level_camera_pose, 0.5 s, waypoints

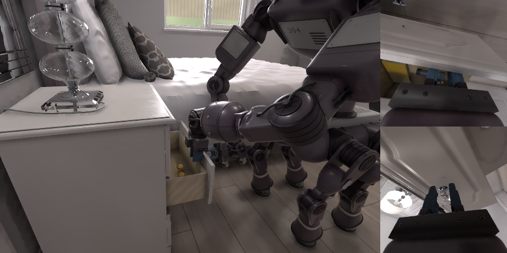R 100 521 811, -95 0 -32, 16 87 -48, 25. L 39 445 677, -4 100 6, 31 7 -95, 23. Camera 590, 1 42 91, 100 -3 0
R525630453405500468516587452025 L510611419496600506531507405023

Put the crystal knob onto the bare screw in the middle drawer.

R525630453405501468517586453000 L508611424496600506531507405023
